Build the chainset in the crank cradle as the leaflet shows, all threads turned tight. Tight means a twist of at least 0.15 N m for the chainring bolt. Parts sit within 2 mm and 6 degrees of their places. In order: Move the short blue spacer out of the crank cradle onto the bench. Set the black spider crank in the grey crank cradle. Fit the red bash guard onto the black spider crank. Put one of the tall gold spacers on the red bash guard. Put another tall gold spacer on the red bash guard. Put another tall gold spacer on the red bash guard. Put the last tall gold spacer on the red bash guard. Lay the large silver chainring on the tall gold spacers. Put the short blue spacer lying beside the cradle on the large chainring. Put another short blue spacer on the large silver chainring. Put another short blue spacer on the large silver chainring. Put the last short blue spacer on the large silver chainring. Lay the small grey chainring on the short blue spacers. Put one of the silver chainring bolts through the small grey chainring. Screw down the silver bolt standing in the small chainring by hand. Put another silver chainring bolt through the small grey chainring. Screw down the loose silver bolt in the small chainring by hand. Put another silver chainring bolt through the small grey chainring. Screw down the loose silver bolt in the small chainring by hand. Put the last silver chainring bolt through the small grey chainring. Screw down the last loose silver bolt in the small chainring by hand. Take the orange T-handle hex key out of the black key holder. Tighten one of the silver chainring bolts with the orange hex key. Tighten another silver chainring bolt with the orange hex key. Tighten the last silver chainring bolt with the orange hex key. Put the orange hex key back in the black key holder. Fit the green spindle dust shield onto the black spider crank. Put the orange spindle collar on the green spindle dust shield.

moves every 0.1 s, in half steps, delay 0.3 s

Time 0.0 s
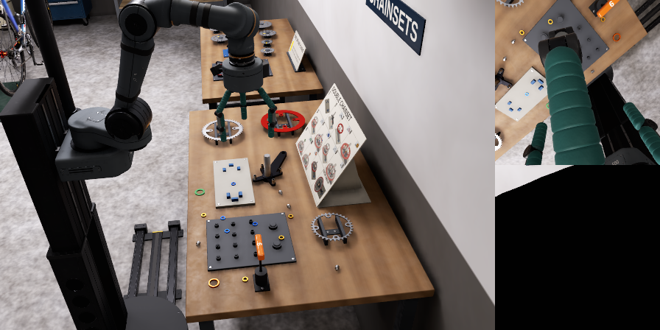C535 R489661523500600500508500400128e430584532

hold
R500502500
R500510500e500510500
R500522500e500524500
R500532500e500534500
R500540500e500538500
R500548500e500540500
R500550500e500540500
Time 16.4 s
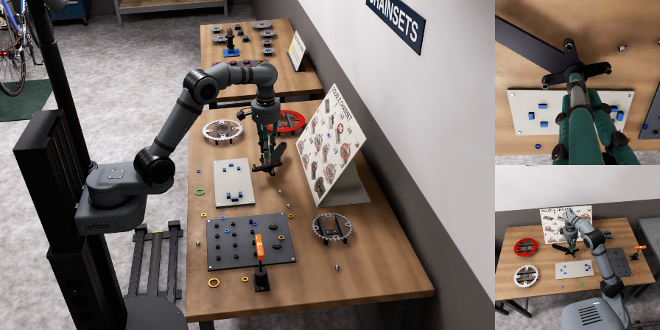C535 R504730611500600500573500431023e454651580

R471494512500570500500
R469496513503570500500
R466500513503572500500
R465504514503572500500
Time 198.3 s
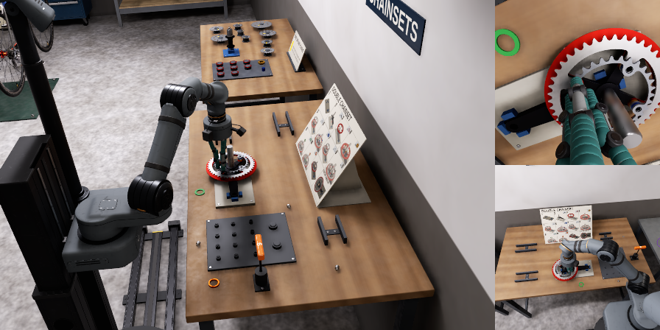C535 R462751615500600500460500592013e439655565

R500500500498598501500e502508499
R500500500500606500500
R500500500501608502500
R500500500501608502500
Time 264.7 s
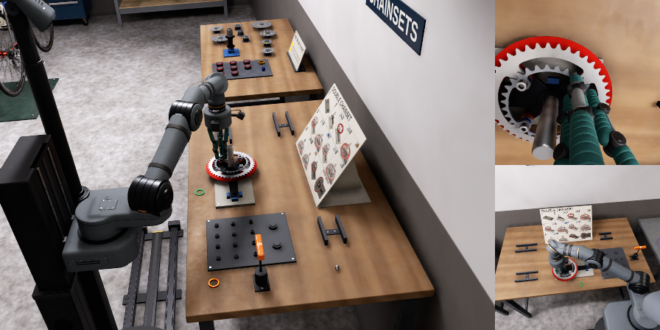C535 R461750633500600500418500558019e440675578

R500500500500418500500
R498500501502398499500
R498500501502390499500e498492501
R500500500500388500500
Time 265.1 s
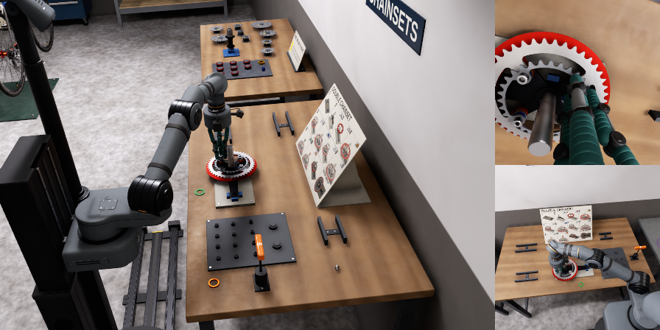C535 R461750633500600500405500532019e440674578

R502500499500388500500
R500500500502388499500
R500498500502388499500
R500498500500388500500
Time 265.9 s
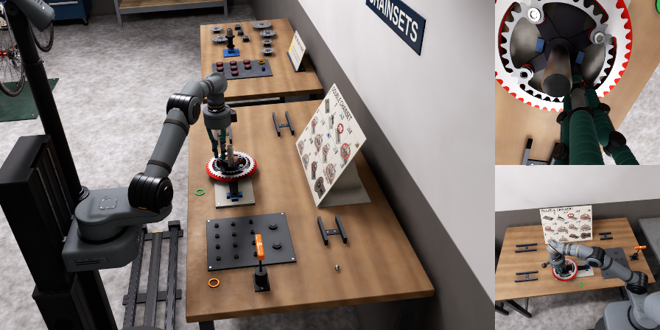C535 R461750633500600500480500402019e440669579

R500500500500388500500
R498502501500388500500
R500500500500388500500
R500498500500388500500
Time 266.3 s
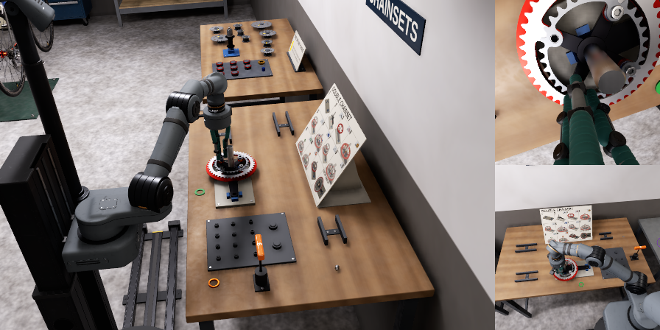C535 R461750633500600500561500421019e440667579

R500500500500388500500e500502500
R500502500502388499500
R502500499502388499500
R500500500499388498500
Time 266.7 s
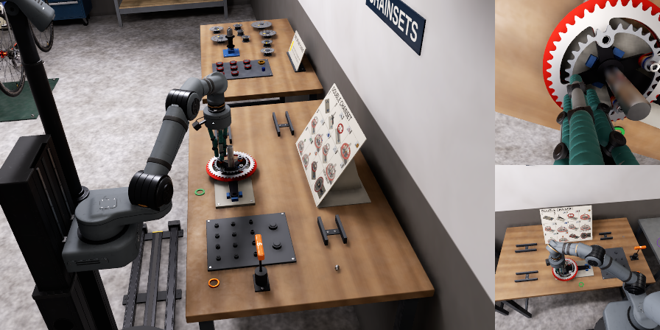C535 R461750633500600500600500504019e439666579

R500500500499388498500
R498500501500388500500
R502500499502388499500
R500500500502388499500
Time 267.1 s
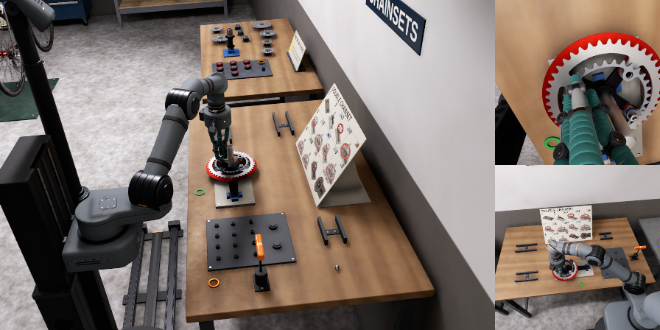C535 R461750633500600500570500571019e439665580

R498500501500388500500
R498500501500394500500
R500500500500434500500
hold
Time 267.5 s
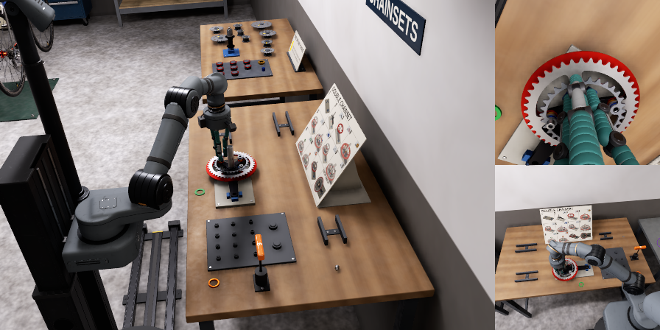C535 R461750633500600500492500600019e439664580

hold
hold
R500500500500500500490
hold
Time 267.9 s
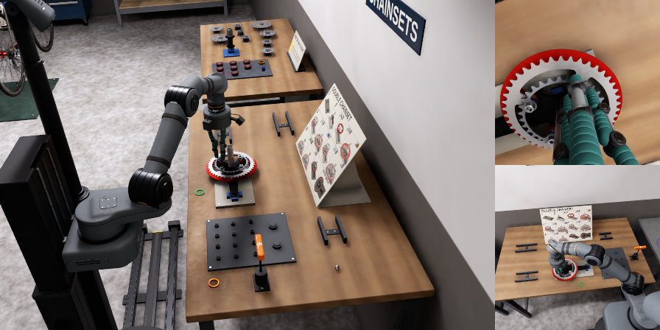C535 R461750633500600500454500589019e439664580

hold
hold
hold
hold
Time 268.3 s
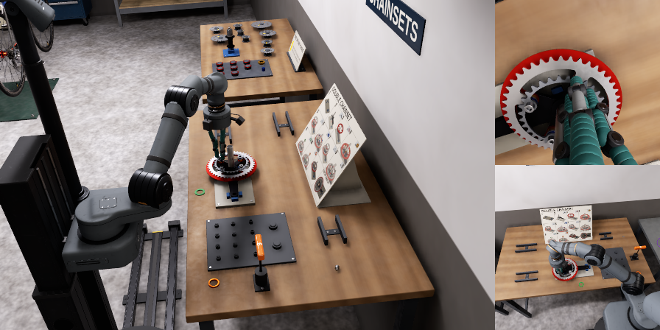C535 R461750633500600500454500589013e439664580

R500500500500514500500
R500500500500538500500e502510496
R500500500500566500500
R502500499500592500500
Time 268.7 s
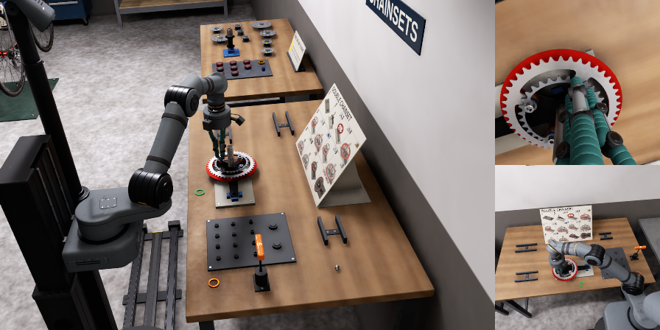C535 R461750633500600500462500592012e439664580

R500500500500606500500
R500500500498610501500
R502500499498610501500
R502500499498610501500
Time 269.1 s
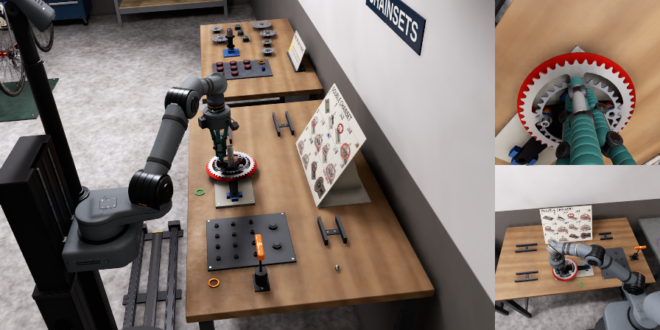C535 R461750633500600500531500595012e439665579

R502500499500610500500
R500500500500612500500e502510499
R500500500500610500500
R502500499500610500500
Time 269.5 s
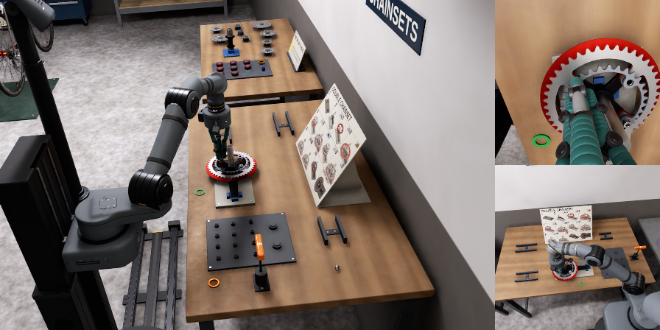C535 R461750633500600500587500550012e439665580

R502500499501610502500
R502500499501610502500
R500500500498610501500
R500500500498610501500e503512503
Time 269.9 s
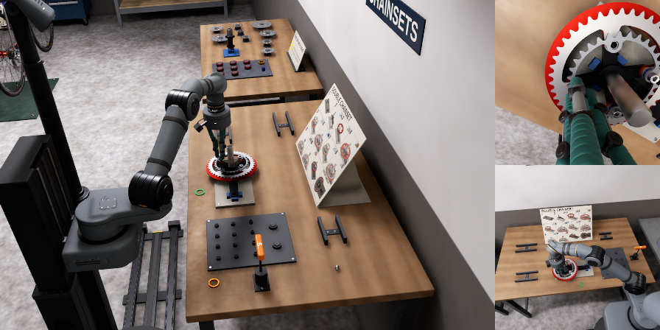C535 R461750633500600500595500469012e439667579

R500500500500610500500
R502500499500610500500
R502500499500610500500
R500500500500610500500e502512499
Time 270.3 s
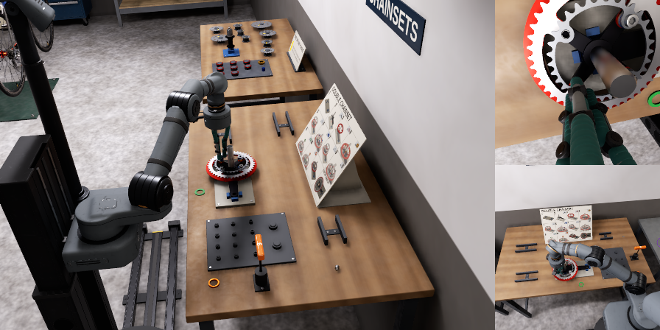C535 R461750633500600500530500405012e440668579

R500500500500610500500
R500500500500610500500
R500500500498610501500
R500500500498610501500
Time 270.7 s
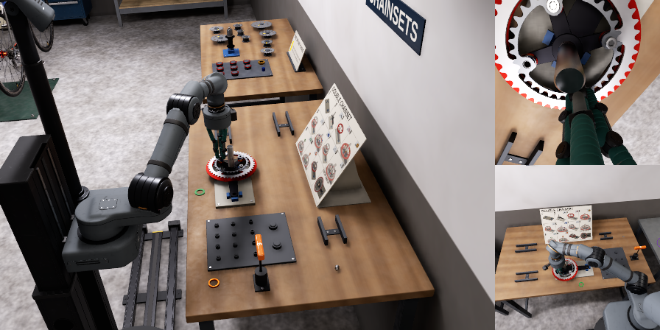C535 R461750633500600500449500414012e440670578

R500500500500610500500
R500500500500612500500e502516499
R500500500500612500500
R500500500500610500500
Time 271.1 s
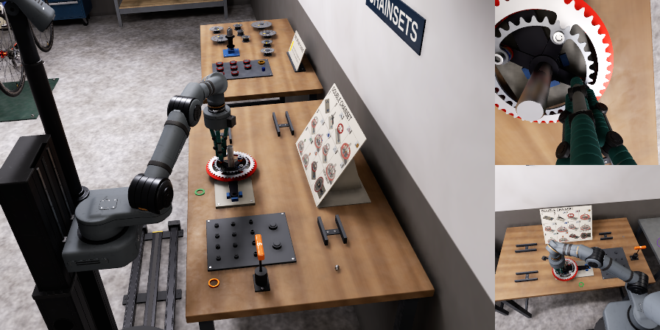C535 R461750633500600500405500470012e440672578

R500500500500584500510
R500500500500540500507
hold
hold
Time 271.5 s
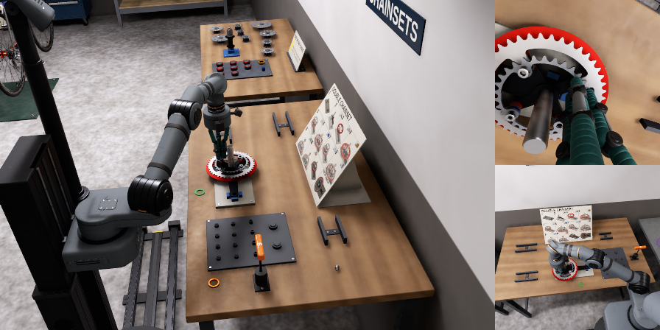C535 R461750633500600500412500548016e440675578

R500500500500486500500
R500500500500462500500
R500500500500434500500
R500500500500408500500
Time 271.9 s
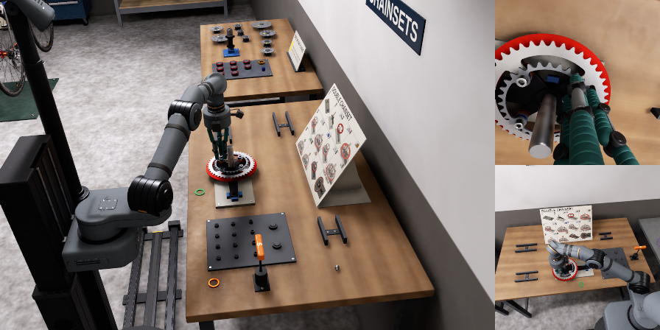C535 R461751633500600500411500546019e440675578

R500500500500394500500
R500500500500390500500e499492498
R500500500500390500500
R500498500502390499500
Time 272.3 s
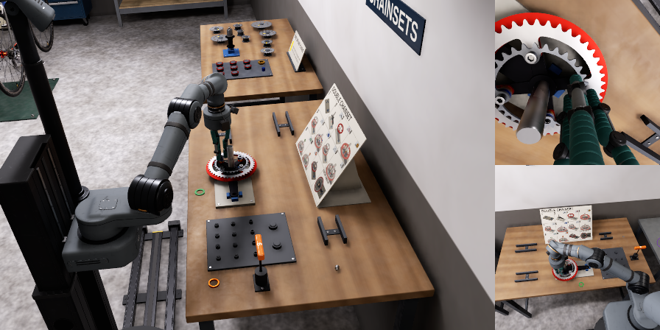C535 R461751633500600500404500473019e440672578

R500500500502388499500
R500500500500390500500
R501500502500390500500
R500500500500390500500
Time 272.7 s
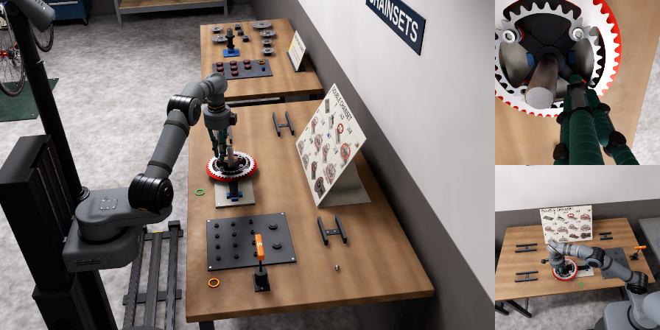C535 R461751633500600500447500415019e440670578

R500500500502390499500e500498500
R500500500502390499500
R500500500500390500500
R500500500500390500500
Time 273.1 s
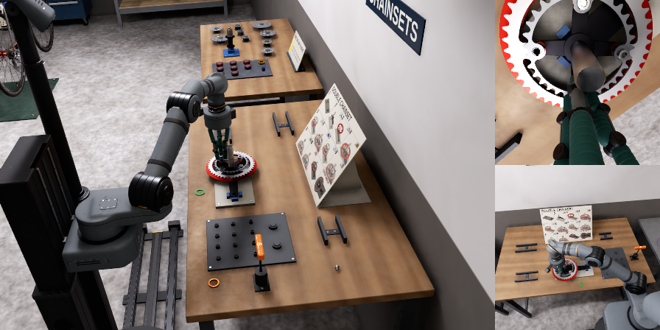C535 R461751634500600500528500404019e440669579

R500500500500390500500
R500500500502390499500
R499500498502390499500
R502500499499388498500
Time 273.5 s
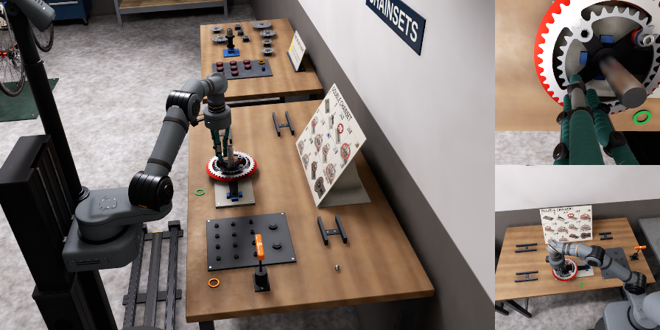C535 R461750633500600500590500457019e440667579

R500500500499390498500e500502506
R498500501500390500500
R502500499500390500500
R500500500502390499500
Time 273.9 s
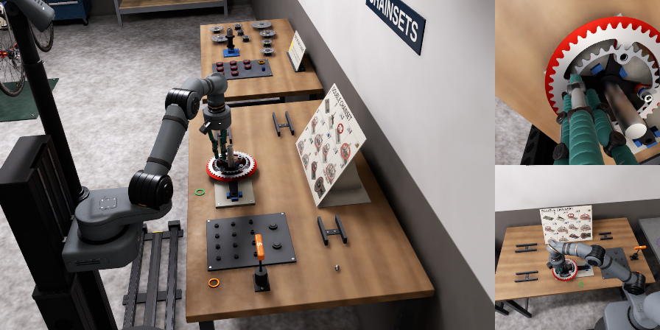C535 R461751633500600500592500538019e439666580

R498500501502390499500
R500500500500390500500
R502500499499390498500
R500500500499390498500
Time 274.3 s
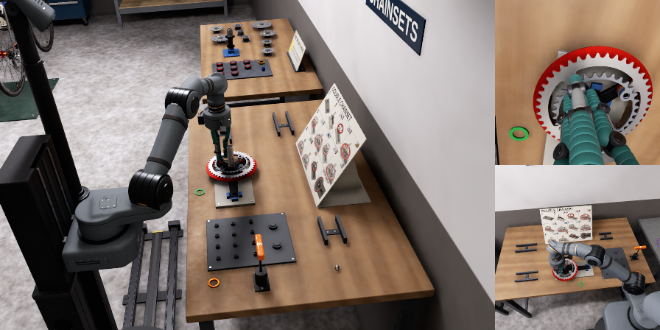C535 R461751633500600500533500594019e439665579

R500500500500414500500
R500500500500458500500
hold
hold
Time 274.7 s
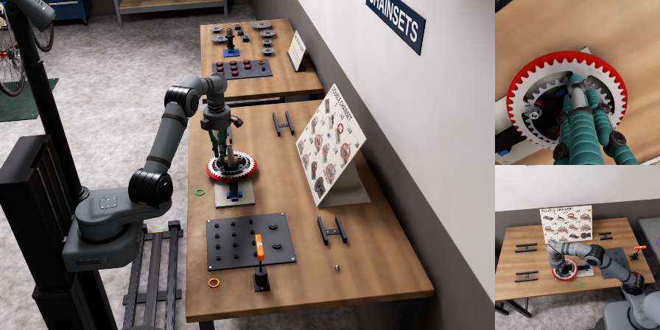C535 R461751633500600500455500589019e439664580

R498500501500502500490
R500500500500506500500
R500500500500526500500e500504497
R500500500500552500500
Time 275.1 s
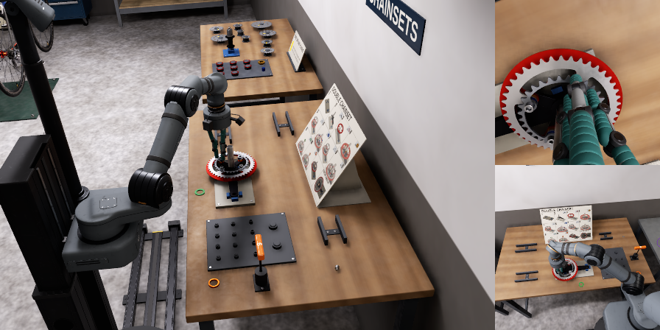C535 R461751633500600500454500589018e439664580

R500498500500580500500
R500498500500600500497
R500498500500608500497e502508496
R500498500500610500497
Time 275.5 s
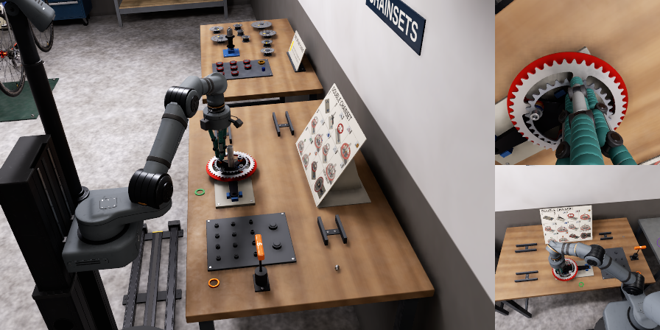C535 R461751633500600500500500600012e439664580

R500500500501610502505
R500500500501612502500
R500498500500610500500
R500498500498610501500
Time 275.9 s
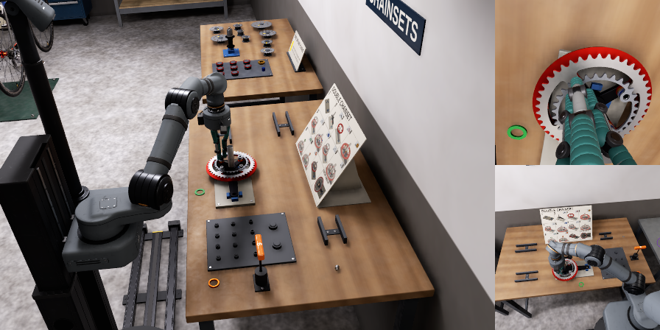C535 R461751633500600500567500574012e439666580

R500500500498610501500
R500500500500610500500e502510499
R500500500500610500500
R500498500501610502500
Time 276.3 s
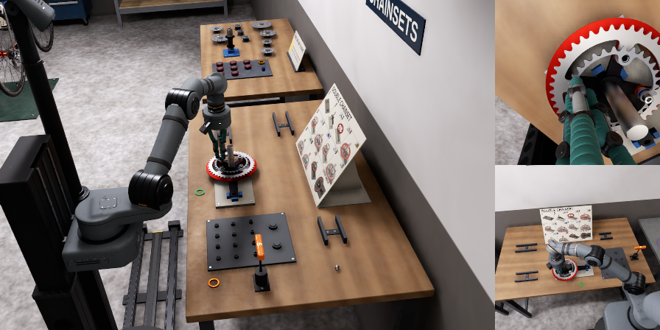C535 R461751633500600499599500489012e439666580

R500498500501610502500
R500498500500610500500
R500500500500610500500e500512494
R500500500500610500500
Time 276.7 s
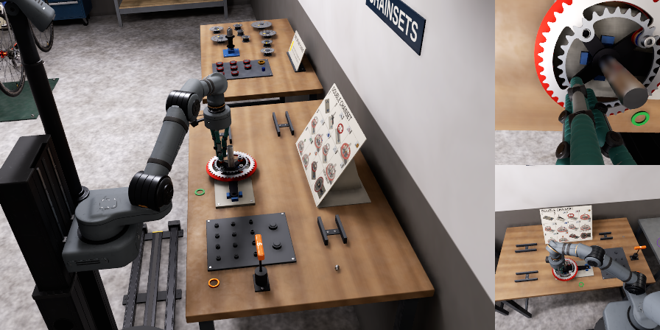C535 R461751633500600500566500425012e440668579

R500498500500610500500
R500498500500612500500
R500498500500610500500
R500498500500610500500
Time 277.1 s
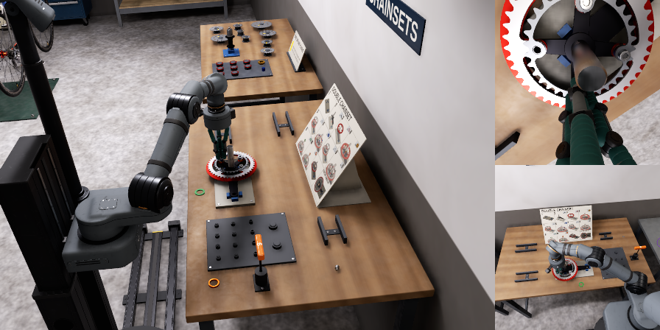C535 R461751633500600500488500401012e440670579

R500500500500610500500e502516499
R500500500500610500500
R500500500501610502500
R500500500501610502500
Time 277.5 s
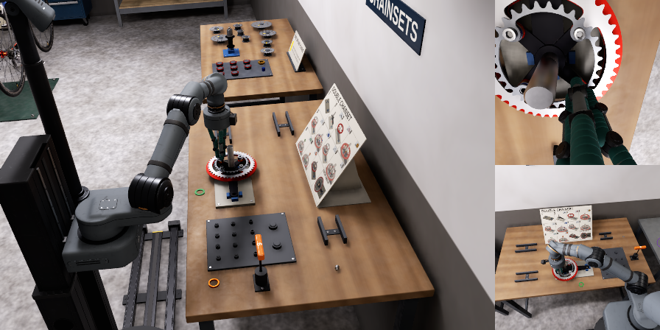C535 R461751633500600500418500442012e440672578

R500498500498612501500
R500498500498604501510
R500500500500564500507
hold
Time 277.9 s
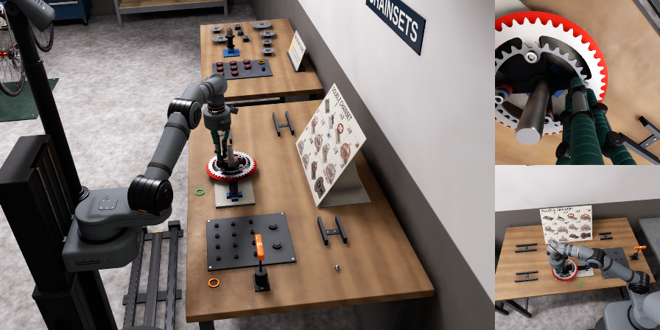C535 R461751633500600500405500532012e440674578

hold
R500500500498496501500
R500500500500474500500
R500500500500446500500
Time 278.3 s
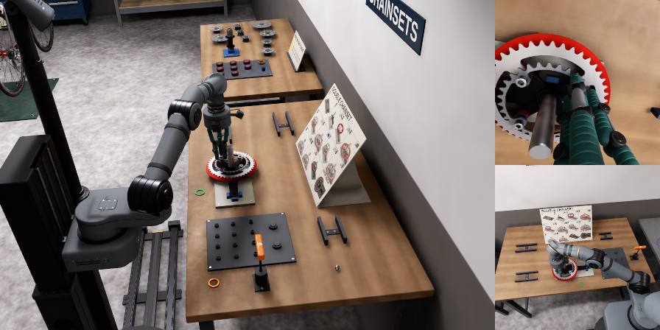C535 R461751633500600500413500549019e440674578

R499500498500420500500e500498500
R500500500500400500500
R502500499502392499500
R500500500502390499500
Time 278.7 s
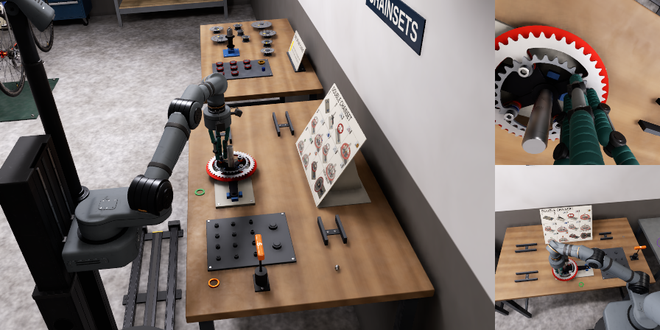C535 R461751633500600500400500504019e440674578

R500500500500390500500
R498500501500390500500
R500500500502390499500
R502500499502390499500
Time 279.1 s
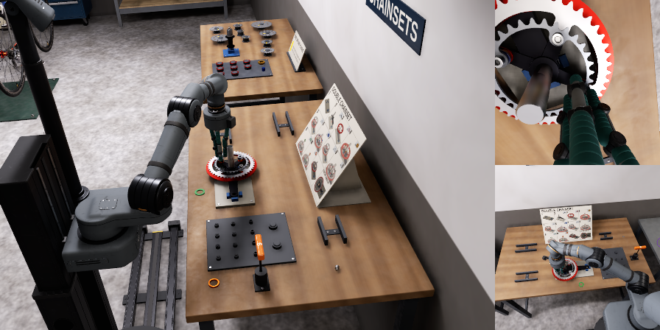C535 R461751633500600500430500428019e440671579

R500498500500390500500
R500500503500388500500e500500503
R500502500500390500500
R500500497502390499500
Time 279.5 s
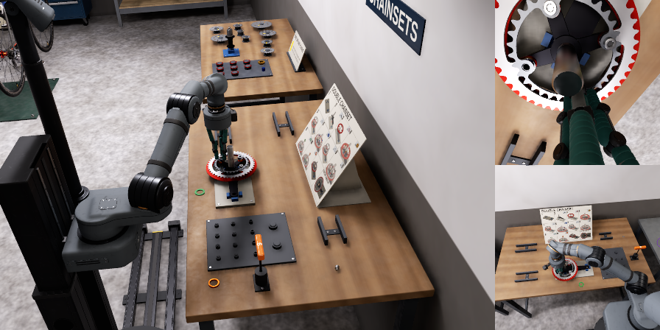C535 R461751633500600500496500400019e440669579

R500498500502390499500
R498500501500390500500
R500500500499390498500
R502500499499390498500
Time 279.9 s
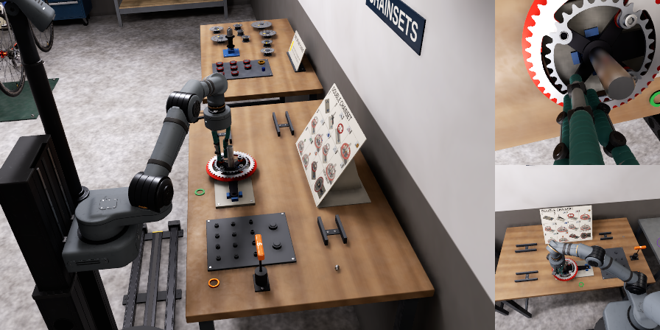C535 R461751633500600500572500431019e440668579

R500500500500390500500
R500500500500390500500
R500500500500388500500e499500498
R500500500502390499500
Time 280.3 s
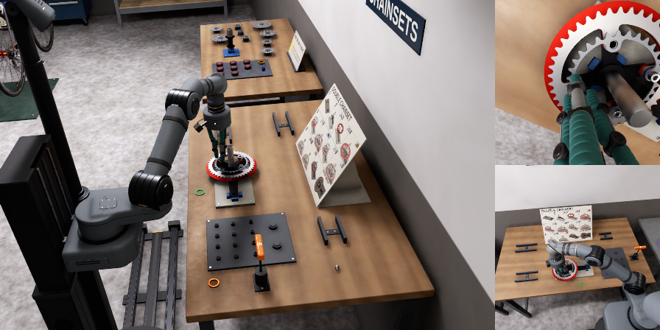C535 R461751633500600500598500518019e439666580

R500500500502390499500
R500500500500390500500
R500500500499390498500
R500500500500390500500
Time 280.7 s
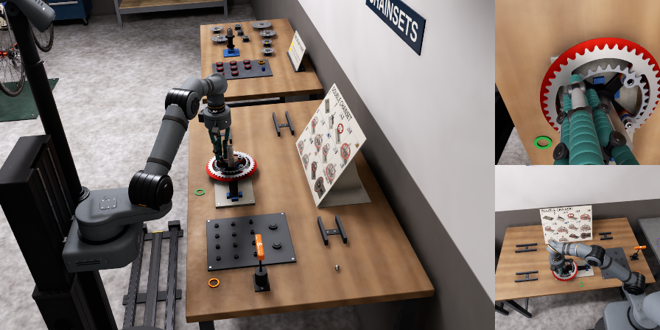C535 R461751633500600500552500585019e439665579

R500500500500390500500
R500500500502398499500
R500500500502436499500
R500500500500478500500
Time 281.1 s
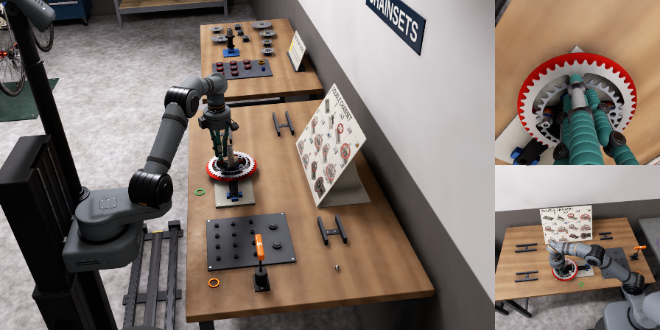C535 R461751633500600500482500598019e439664580

R500500500
hold
R500500500500500500490
hold
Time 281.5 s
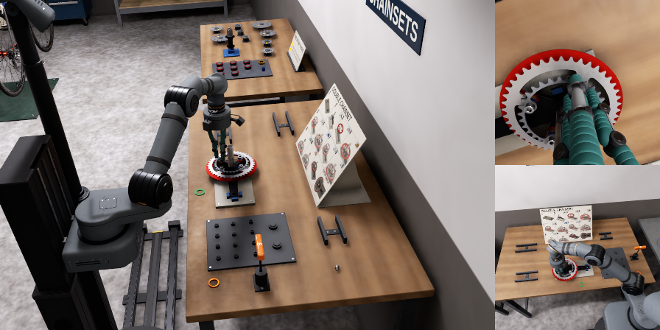C535 R461751633500600500454500589019e439664580

hold
hold
hold
hold
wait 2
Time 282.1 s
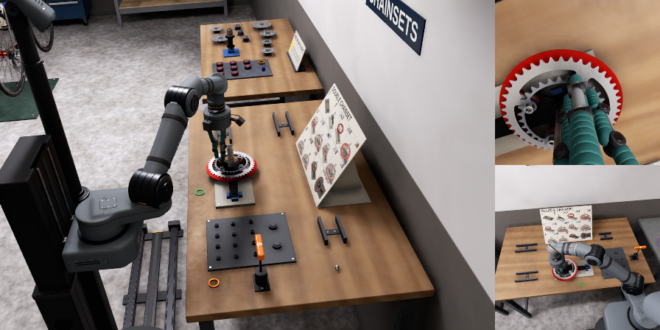C535 R461751633500600500454500589013e439664580

R500500500499504498496
R500500500499526498500
R500500500500552500500e502508496
R502500499500580500500
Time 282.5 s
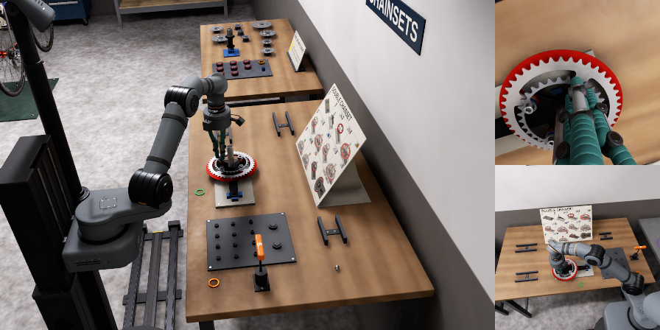C535 R461751633500600500455500589013e439664580

R502500499501600502500
R500500500500608500500
R500500500498610501500
R502500499500610503500
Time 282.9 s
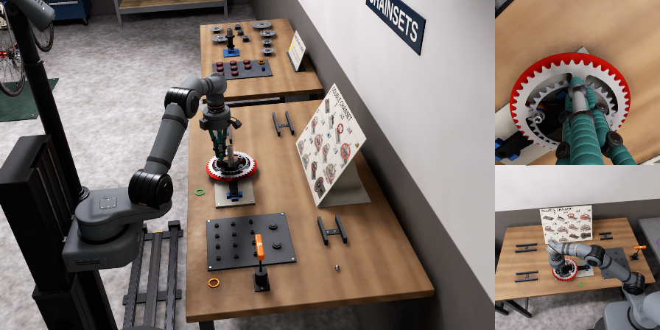C535 R461751633500600500510500599012e439665580

R502500499501610502500
R502500499500610500500e502510496
R500500500498610501500
R500500500498610501500
